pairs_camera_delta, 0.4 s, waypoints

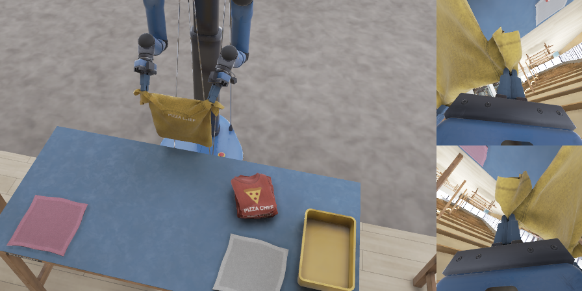R -332 -257 1914, -2 99 -14, 69 11 72, 3. L -30 -203 1873, -35 93 -9, 56 13 -82, 4. Base. Camera 1691, 1 -64 -77

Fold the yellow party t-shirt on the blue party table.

R: position x=-1 y=+4 z=-1 rotation rx=+1.1 ry=+0.1 rz=-0.1 grip=-1 | L: position x=-1 y=+4 z=-1 rotation rx=+0.9 ry=+0.2 rz=-0.4 grip=-2 | base forward=-13 left=+0 turn_left=+0.1
